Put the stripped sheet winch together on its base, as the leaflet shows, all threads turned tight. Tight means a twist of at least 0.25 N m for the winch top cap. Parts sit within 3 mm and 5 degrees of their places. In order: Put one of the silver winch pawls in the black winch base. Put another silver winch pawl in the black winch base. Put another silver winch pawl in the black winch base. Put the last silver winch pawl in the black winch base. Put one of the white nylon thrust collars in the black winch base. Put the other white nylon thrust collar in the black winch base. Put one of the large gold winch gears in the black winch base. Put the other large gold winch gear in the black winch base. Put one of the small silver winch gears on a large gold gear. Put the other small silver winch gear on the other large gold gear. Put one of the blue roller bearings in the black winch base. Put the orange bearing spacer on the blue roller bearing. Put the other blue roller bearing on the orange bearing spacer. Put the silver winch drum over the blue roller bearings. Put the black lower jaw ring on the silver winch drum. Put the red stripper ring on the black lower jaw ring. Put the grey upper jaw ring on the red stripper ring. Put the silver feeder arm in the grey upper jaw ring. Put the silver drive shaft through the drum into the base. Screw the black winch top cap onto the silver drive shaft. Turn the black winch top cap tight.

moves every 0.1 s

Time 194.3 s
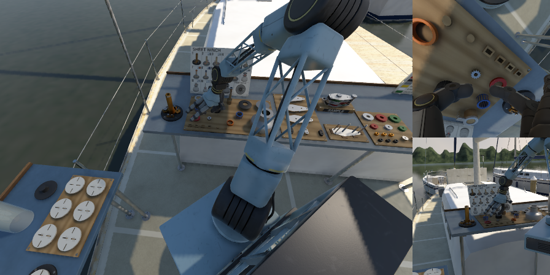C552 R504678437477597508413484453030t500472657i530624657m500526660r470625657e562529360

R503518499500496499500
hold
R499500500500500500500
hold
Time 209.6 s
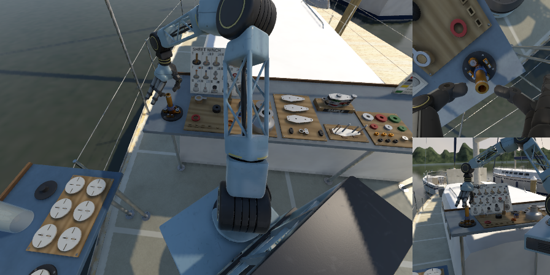C552 R449651450495600496427494432051t500462660i530624657m500536662r470621661e526536376

R544507489500512500500
R552511487500516500500i500501499
R556514485500519499500
R557516486500521499500i500505496
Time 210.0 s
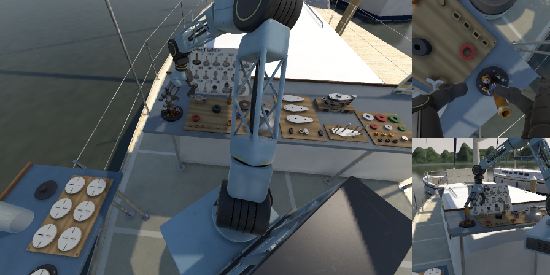C552 R470656445494600498413494451051t500462660i530622659m500536662r470621661e535528367

R557517485500523499500i500503497
R558517484500524499500i500501499
R558518485500524499500
R557518486499524499500
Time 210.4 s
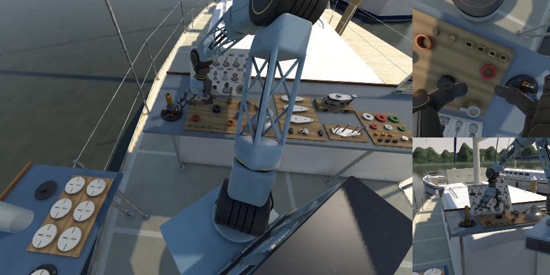C552 R492662439495600500402495480051t500462660i530625657m500536662r470621661e541522358

R556519486499523499500
R555520486500522499500e515497491
R553521486500520499500
R550520487500517499500
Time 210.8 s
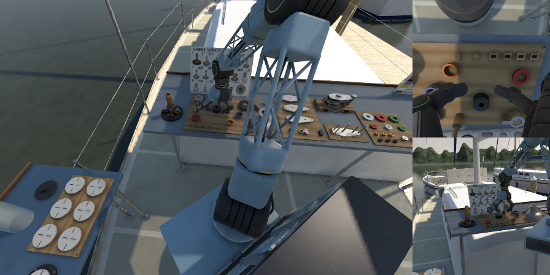C552 R519672432496600501402496518051t500462660i530625657m500536662r470621661e547521354

R542519489500514499500
R535518491500510499500
R526517493500507499500
R518515495500504500500
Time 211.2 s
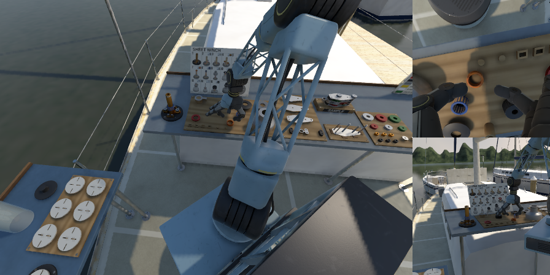C552 R535680428497600502406496534051t500462660i530625657m500536662r470621661e552522354

R509508498
hold
hold
hold
